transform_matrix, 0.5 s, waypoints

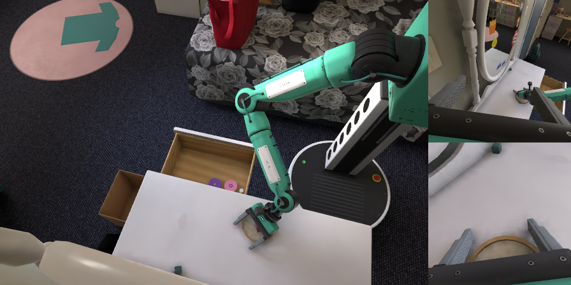R 518 -474 773, 57 -54 -62, -69 -73 0, 91. L 521 -1 1347, 41 -81 -41, -90 -43 -6, 110. Camera 717 -491 1828, -45 -16 -88, -27 96 -4
right matrix: 0.447 -0.687 0.572 0.518 -0.425 -0.726 -0.540 -0.474 0.787 -0.002 -0.617 0.773; gripper: 0.091
left matrix: 0.130 -0.901 0.413 0.521 -0.390 -0.430 -0.814 -0.001 0.912 -0.056 -0.407 1.347; gripper: 0.110

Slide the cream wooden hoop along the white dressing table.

right matrix: 0.446 -0.688 0.572 0.494 -0.428 -0.726 -0.539 -0.451 0.786 -0.004 -0.618 0.775
left matrix: 0.129 -0.901 0.414 0.521 -0.390 -0.430 -0.815 -0.001 0.912 -0.056 -0.406 1.347
